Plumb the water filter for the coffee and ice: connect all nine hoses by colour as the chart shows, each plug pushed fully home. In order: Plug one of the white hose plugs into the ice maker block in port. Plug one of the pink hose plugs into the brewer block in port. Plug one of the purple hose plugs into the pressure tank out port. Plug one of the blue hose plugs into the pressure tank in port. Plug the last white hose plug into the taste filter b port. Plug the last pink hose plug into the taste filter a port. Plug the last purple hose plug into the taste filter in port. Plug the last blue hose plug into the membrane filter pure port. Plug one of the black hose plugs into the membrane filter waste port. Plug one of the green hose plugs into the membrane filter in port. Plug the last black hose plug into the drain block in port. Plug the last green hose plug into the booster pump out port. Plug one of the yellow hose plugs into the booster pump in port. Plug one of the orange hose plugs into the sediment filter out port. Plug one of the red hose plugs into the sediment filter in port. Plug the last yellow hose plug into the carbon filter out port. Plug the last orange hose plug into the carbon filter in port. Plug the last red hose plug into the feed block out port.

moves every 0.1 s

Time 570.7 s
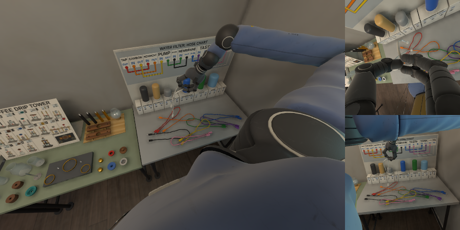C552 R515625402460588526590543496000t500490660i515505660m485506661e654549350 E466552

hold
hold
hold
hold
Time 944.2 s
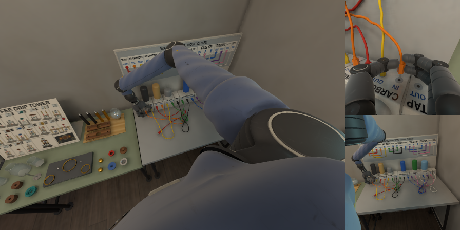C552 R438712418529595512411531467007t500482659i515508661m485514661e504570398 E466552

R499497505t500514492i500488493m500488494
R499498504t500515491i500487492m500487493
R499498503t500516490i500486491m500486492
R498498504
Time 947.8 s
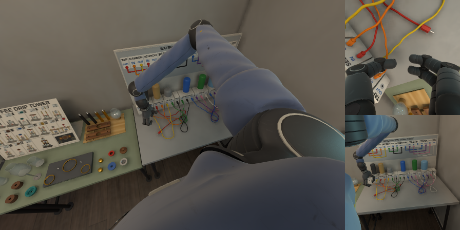C552 R454700393505598519478519404026t500475659i515524660m485524660e531551404 E466552

R520500481496468502500e545505502
R521500481495468501500e550513501
R520499482495469500500e545513499
R520500482496468500500e534504498
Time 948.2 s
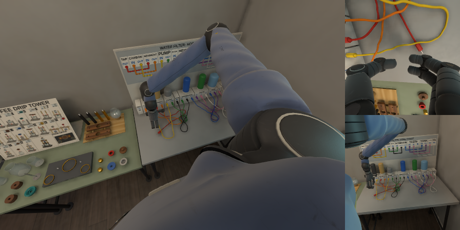C552 R461699386497599513520513403026t500475659i515524660m485524660e550554405 E466552

R517501483496468499500e527501498
R515503484496468498500e530513497
R512508488496468498500
R510517491496469498500
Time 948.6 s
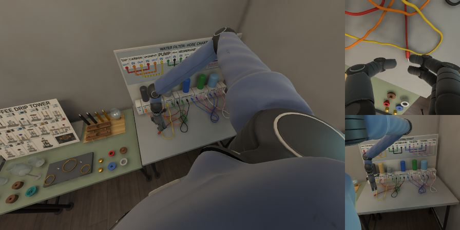C552 R469704379495600504569506428026t500475659i515524660m485524660e560558404 E466552

R505522495496470497500
R502528497497473497500e493518500
R500528498498482498500e496527498
R500523499499492499500e499526497
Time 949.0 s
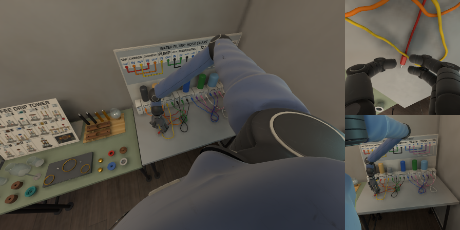C552 R470716378498600498589501455026t500475659i515524660m485524660e557565403 E466552

R501512499500498499500
hold
hold
hold
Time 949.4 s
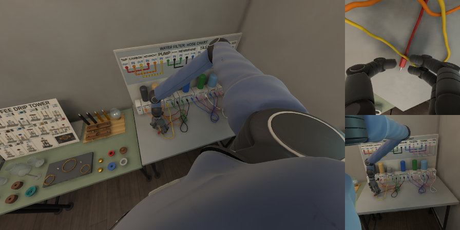C552 R470718378499600498590500456026t500475659i515524660m485524660e556568403 E466552

R498499497
R497500495
R497500494
R497499494
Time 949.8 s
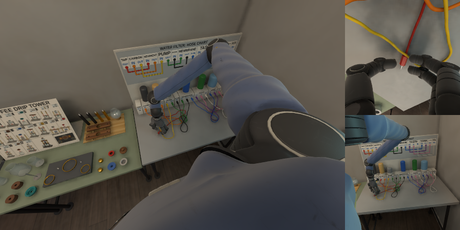C552 R469718376499600498590500456026t500475659i515524660m485524660e555569403 E466552

R496499494500501500500
R496499494
R497500495
R497500495
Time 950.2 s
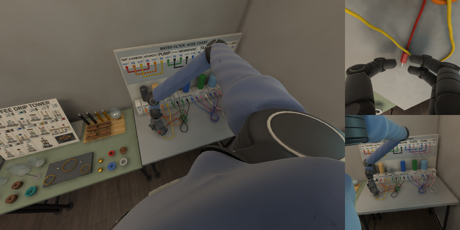C552 R468719375499600498589500455026t500475659i515524660m485524660e554569403 E466552

R496499494
R496499494500501500500
R496499494
R496499494
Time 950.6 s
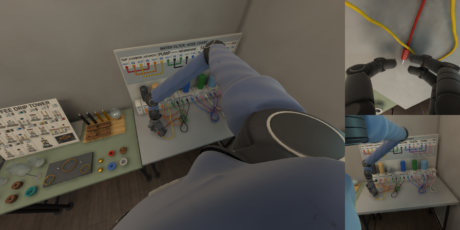C552 R466719373499600498589500454026t500475659i515524660m485524660e552570403 E466552

R497499495
R497500495
R497500494500501501500
R497499494
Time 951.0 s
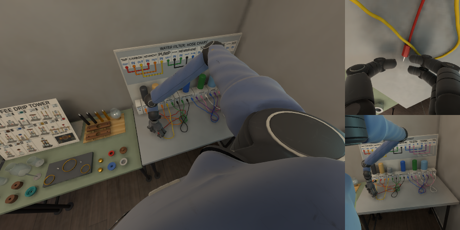C552 R465720371498600498589500454026t500475659i515524660m485524660e551571403 E466552

R497499494
R496500494
R496500494
R497500495
